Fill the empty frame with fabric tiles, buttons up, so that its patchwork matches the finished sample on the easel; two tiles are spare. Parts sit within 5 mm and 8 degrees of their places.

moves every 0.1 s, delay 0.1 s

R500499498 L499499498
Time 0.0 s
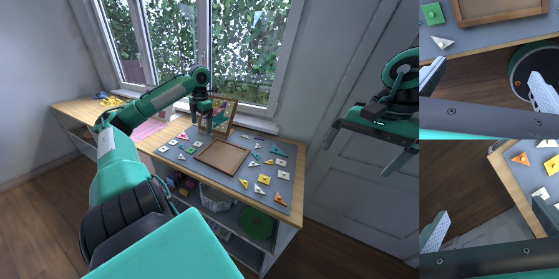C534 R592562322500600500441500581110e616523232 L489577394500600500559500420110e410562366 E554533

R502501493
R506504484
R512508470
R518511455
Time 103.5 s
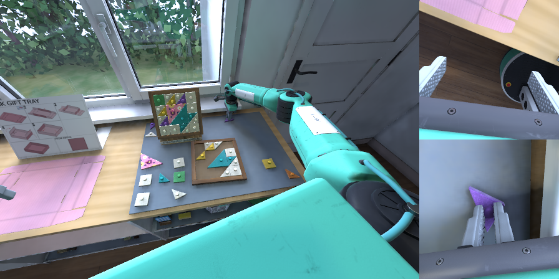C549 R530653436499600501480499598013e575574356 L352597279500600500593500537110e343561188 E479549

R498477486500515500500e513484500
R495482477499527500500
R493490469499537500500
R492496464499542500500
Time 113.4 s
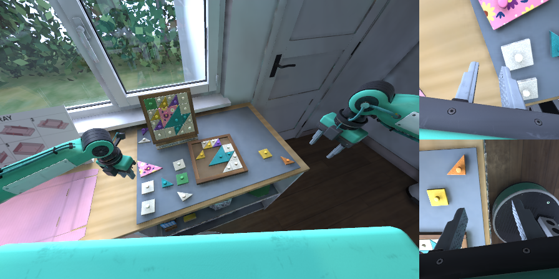C549 R602605332500600500543500410060e659556259 L418642319500600500598500480028e345588262 E498549

L530530495500505500500e514524517
L520520496500503500500
L509509498
hold
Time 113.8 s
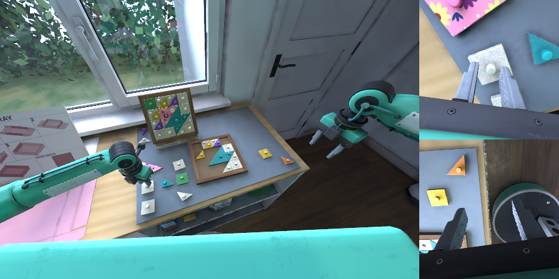C549 R602605332500600500543500410060e659556259 L427651318499600499597500475028e350596268 E498549

L500499499
hold
hold
hold
L499499499
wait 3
L499504496
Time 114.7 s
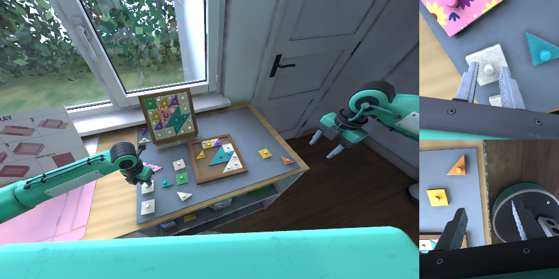C549 R602605332500600500543500410060e659556259 L427651318500600500597500475028e350596267 E498549

L499508494
L499510495501500500500
L499509497
L500507498
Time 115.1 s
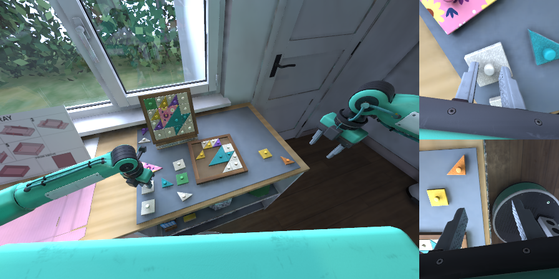C549 R602605332500600500543500410060e659556259 L427655317500600500597500475028e350597266 E498549

L500505499
hold
hold
L500499499
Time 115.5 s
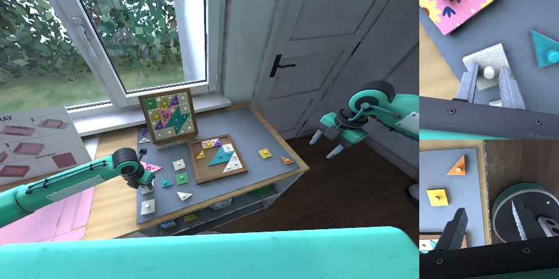C549 R602605332500600500543500410060e659556259 L427656317500600500597500475028e350597266 E498549

L500498499500500500481
hold
L499498499
hold
hold
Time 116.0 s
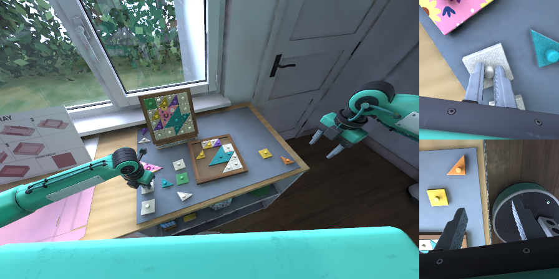C549 R602605332500600500543500410060e659556259 L427656316500600500597500475013e350597265 E498549

L500499500500500500495
hold
hold
hold
L499491499
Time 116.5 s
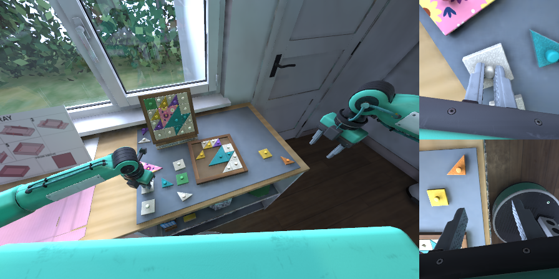C549 R602605332500600500543500410060e659556259 L427656317500600500597500475013e350597266 E498549

L501483499
L508478501
L518477504500501500500
L532482508
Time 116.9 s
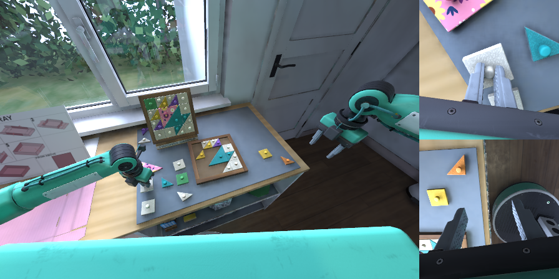C549 R602605332500600500543500410060e659556259 L430649317500600500597500475013e351597270 E498549

L544489511500501500500
L550495513
L552497513500501500500e543519544
L553499512e542506546
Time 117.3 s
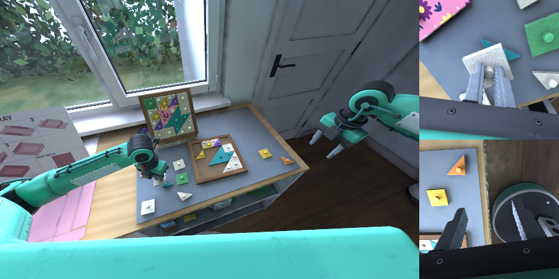C549 R602605332500600500543500410060e659556259 L449645322500600500596500474013e368607288 E498549

L553499513501501499500e542500544
L553500513501501499500e542494542
L552501513e544496537
L550502513500501500500e546502530
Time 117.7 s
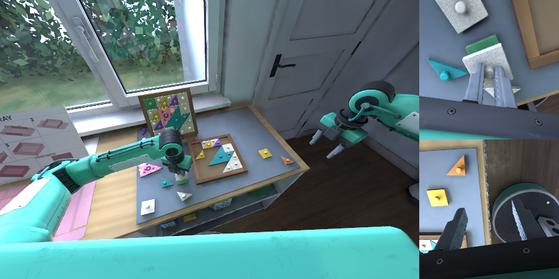C549 R602605332500600500543500410060e659556259 L472645328500600500596501472013e386605307 E498549

L546503511
L535504509501501499500
L523505505
L510503502
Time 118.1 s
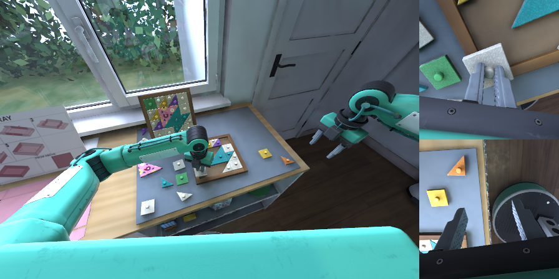C549 R602605332500600500543500410060e659556259 L490647333500600500596500471013e401607314 E498549

L502500500
hold
hold
L499504500
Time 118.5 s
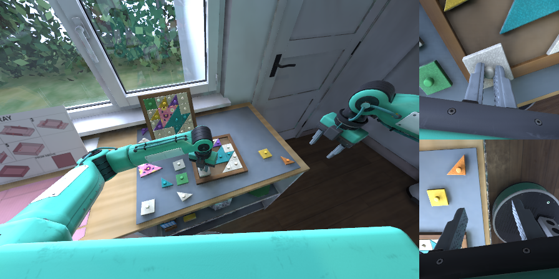C549 R602605332500600500543500410060e659556259 L492647334500600501596500471013e402608314 E498549

L498509500500499500500
L498510500
L498508500
L499507499
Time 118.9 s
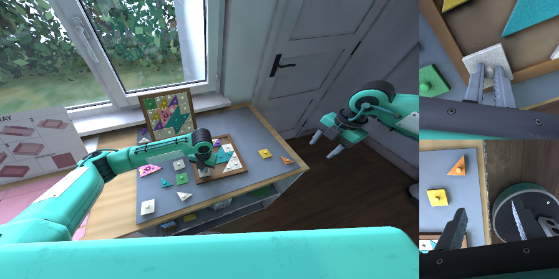C549 R602605332500600500543500410060e659556259 L491651334500600501596500472013e402609313 E498549

L499506498
L499505498
L499505498
hold
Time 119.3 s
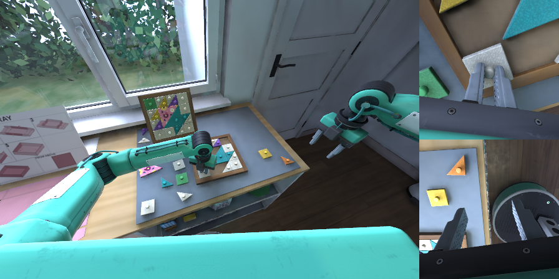C549 R602605332500600500543500410060e659556259 L491654334500600501596500472013e402610312 E498549

hold
hold
L499499499500500500510
L499499499500500500507
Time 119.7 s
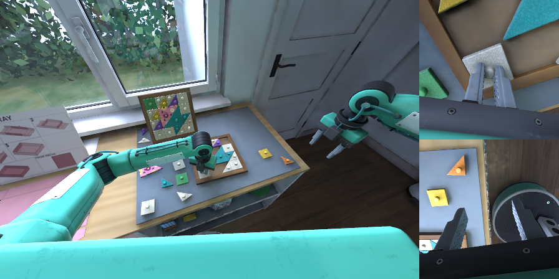C549 R602605332500600500543500410060e659556259 L491654334500600501596500472023e401610312 E498549

hold
L499497499
L499491499
L498485499500500500508
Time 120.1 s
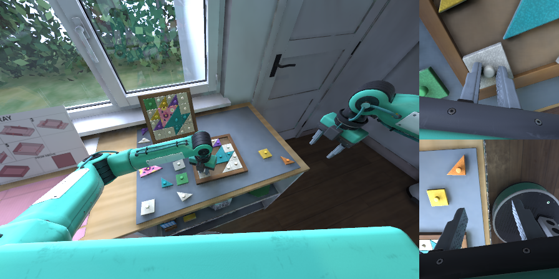C549 R602605332500600500543500410060e659556259 L491653334500600501596500472020e401610312 E498549

L491483497500501500500
L480484494500502500500
L465490490500503500500
L452496487499504500500e455491480
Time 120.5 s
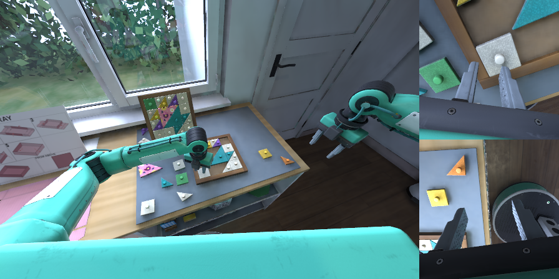C549 R602605332500600500543500410060e659556259 L483647332500600501595500469028e393607310 E498549

L445500485499505499500e448488473
L444501484500505499500e448487468
L446504484500505500500e451487465
L449506486500504500500e457486464
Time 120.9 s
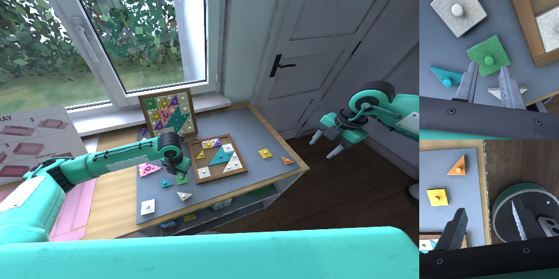C549 R602605332500600500543500410060e659556259 L459648325501600501593499462028e371602296 E498549

L460507489500503500500
L474507492499502500500
L487505496
hold
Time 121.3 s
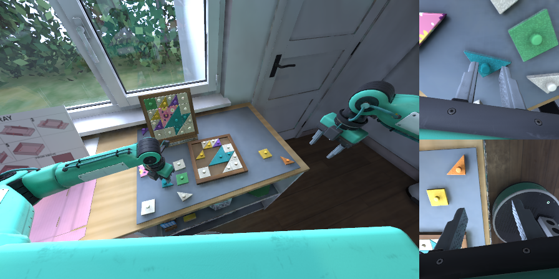C549 R602605332500600500543500410060e659556259 L447651322501600500591499459028e361598286 E498549

hold
hold
L498505496
L497510495
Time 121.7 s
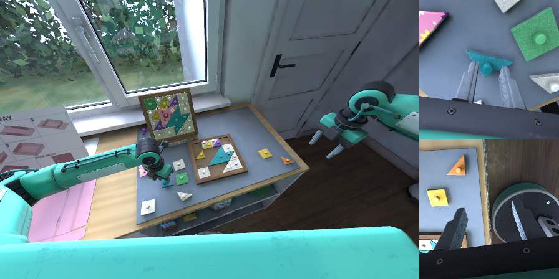C549 R602605332500600500543500410060e659556259 L447652322501600500591499459028e361599286 E498549

L497512496501501500500
L499510498
L500506498500500500500
hold
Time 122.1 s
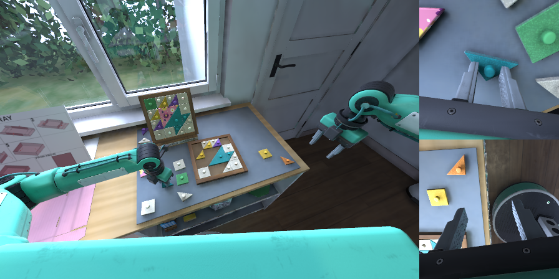C549 R602605332500600500543500410060e659556259 L446656321501600500591499459028e361600284 E498549

hold
L499499499500500500480
hold
hold
hold
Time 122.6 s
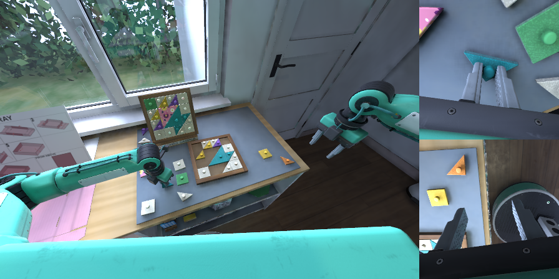C549 R602605332500600500543500410060e659556259 L446656320501600500591499459014e361600284 E498549

hold
hold
L499491500500500500504
L501483500500501500500
L509478502500506500500
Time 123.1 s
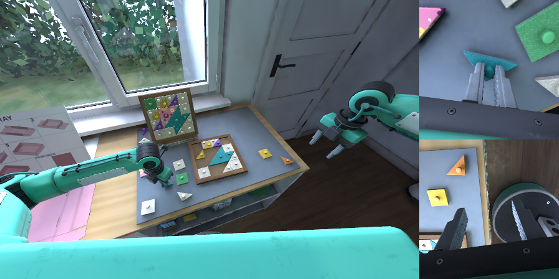C549 R602605332500600500543500410060e659556259 L447652321501600500591499458013e360599285 E498549

L519477506500513500500
L533482511500522500500
L545489515500531500500
L553495517501535500500e546500545
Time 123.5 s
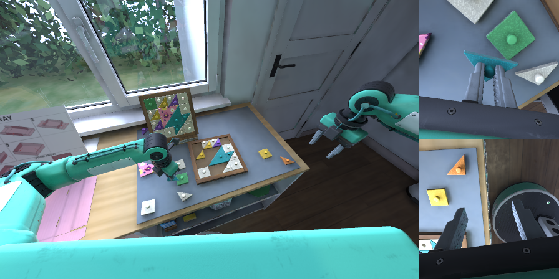C549 R602605332500600500543500410060e659556259 L460645325501600499573499432013e372599299 E498549

L554498518501536500500
L555498518501537500500
L555498517501538499500
L554499517501538499500
